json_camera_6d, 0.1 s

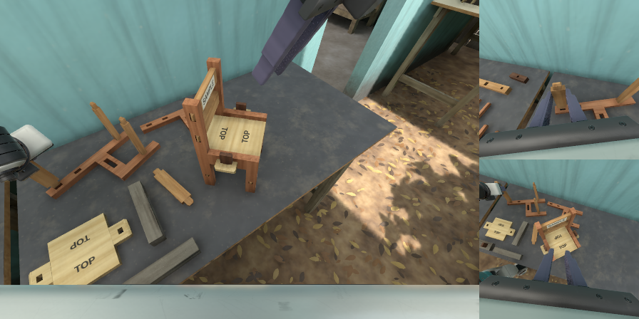R 45 -134 293, -32 25 91, 72 -56 41, 28. L -507 6 460, -65 6 75, 51 -70 50, 33. Base. Head 0 54. Camera 524, 0 -58 -81
{"right": {"position": [0.045, -0.134, 0.293], "rotation": [-0.617, -0.787, 0.000, 0.718, -0.562, 0.411], "gripper": 0.028}, "left": {"position": [-0.507, 0.006, 0.460], "rotation": [-0.559, -0.711, -0.427, 0.510, -0.701, 0.499], "gripper": 0.033}, "base": [0.000, 0.000, 0.000], "head": [0.000, 0.948]}

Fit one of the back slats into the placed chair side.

{"right": {"position": [0.043, -0.135, 0.295], "rotation": [-0.618, -0.786, 0.005, 0.719, -0.562, 0.410], "gripper": 0.028}, "left": {"position": [-0.507, 0.014, 0.473], "rotation": [-0.571, -0.712, -0.410, 0.513, -0.699, 0.499], "gripper": 0.000}, "base": [0.000, 0.000, 0.000], "head": [-0.001, 0.947]}
